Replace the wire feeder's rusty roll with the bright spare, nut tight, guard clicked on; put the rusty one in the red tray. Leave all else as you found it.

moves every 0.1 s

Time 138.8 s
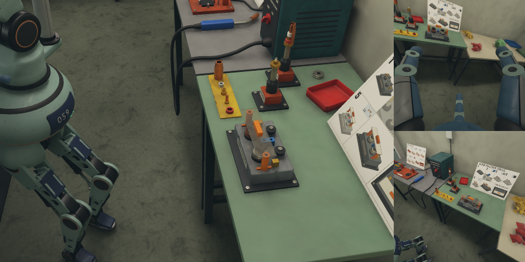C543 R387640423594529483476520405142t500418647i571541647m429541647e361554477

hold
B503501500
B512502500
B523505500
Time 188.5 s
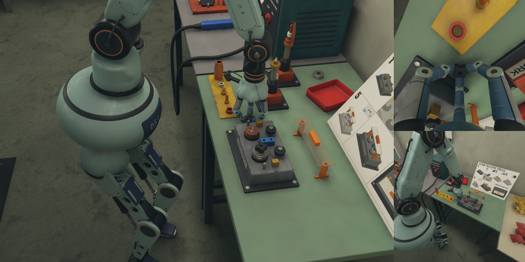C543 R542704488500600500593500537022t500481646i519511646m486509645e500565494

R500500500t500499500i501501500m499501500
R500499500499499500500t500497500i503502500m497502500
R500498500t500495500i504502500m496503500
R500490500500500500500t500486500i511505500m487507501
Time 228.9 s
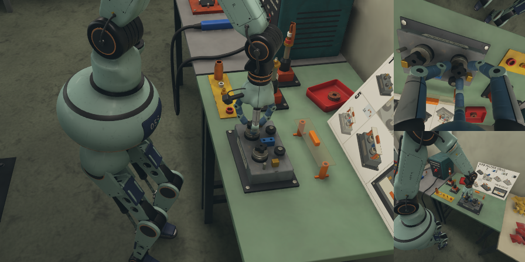C543 R541686459500600500509500600037t500473646i523513646m477514646e488559486

R500500500500442500500
R500500500500448500500
R500500500500467500500
R500500500500488500500
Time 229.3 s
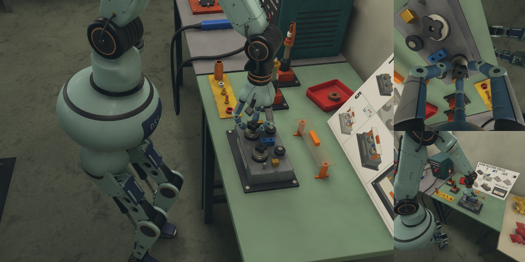C543 R541686459500600500435500576037t500473646i523513646m477514646e488559486

hold
R500500500500500500500
hold
Rt500504500i496498500m504497500
hold
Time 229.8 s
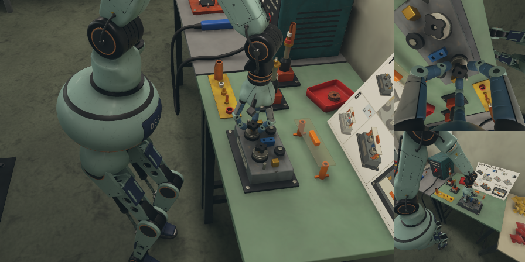C543 R541686459500600500431500573034t500475646i522512646m479513647e488559486

R500500500500501500500
Rt500504500i499499500m504498500
R500500500500501500500t500504500i501500500m504498500
R500500500500503500500
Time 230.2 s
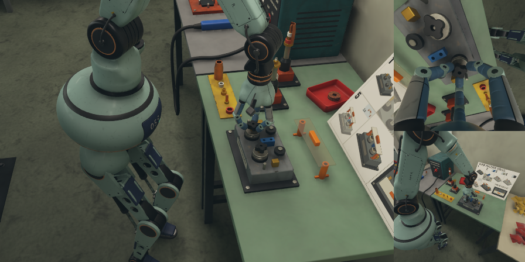C543 R541686459500600500433500574027t500480646i521512647m482510647e488559486

R500500500500508500500t500500499i497498499m502499499
R500500500500527500500t500504498i491495496m507496496
R500500500500547500500
R500500500500556500500t500506498i490495496m507495496
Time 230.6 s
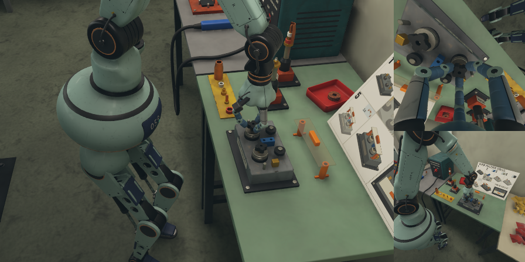C543 R541686459500600500477500597024t500480646i520510646m484509645e488559486

R500500500500557500500t500507497i489495495m509495496
R500500500500557500500t500508496i487494494m510494495
R499500500500558500500t500510495i486492493m512494494
R499500500500557500500t500511495i484491492m513494493
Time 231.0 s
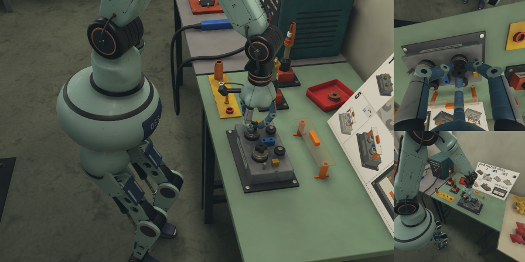C543 R541686459500600500561500580023t500481645i519511646m484508645e488559486

R499500500500557500500t500511495m514493493
R500499501500557500500i484490492
R500499501500557500500
R499500501500557500500
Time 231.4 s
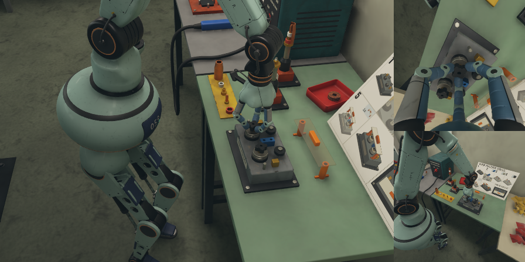C543 R541686459500600500600500504022t500481645i519511646m484507645e488559486

R499500501499558499500
R500499501499556500500
R500500501500557500500
R500500501500557499500i485489492m515494493
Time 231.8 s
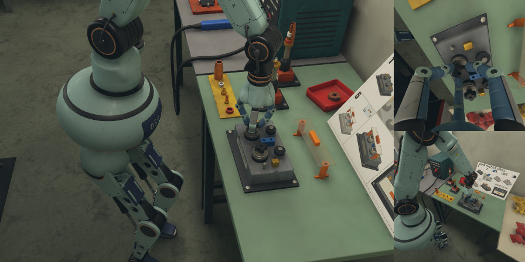C543 R541686459500600500575500434022t500482645i518511646m484507645e488559486

R500499501500557499500
R500500501500557500500
R501500501500557500500
R501500501500557499500
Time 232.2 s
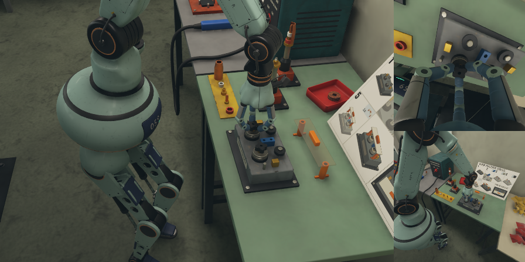C543 R541686459500600500498500400022t500482645i519510646m485508645e488559486

R501500501500558499500
R501500501500558500500
R501500500500557500500
R501500500500558500500
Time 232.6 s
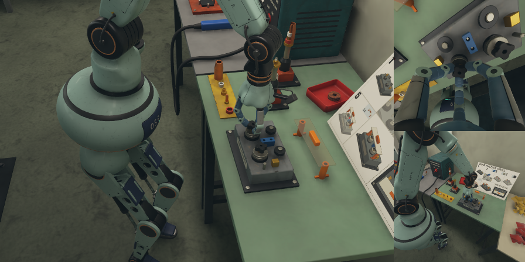C543 R541686459500600500422500438022t500482645i519510646m485508645e488559486

R501500500500558500500
R501500500499558500500i483489491m513494493
R501500500499553500500
R501500500500533499500
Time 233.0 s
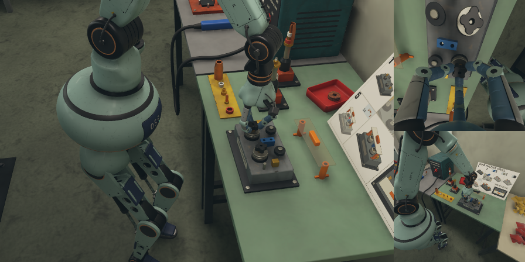C543 R541686460500600500403500524022t500482645i520510646m485508645e488559486

R500500500500511499500
hold
hold
Rt500508496i487491493m510496495
R500500500500499500500t500503499i495497498m503499499
